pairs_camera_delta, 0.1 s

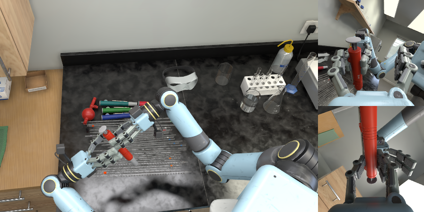R -151 118 1032, -78 63 -6, 40 43 -81, 22. L -144 107 987, 79 -62 3, 38 44 -81, 104. Camera 1209, 6 -58 -81

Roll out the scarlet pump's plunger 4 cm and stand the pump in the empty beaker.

R: position x=+0 y=+0 z=+0 grip=-22 | L: position x=+7 y=+5 z=-1
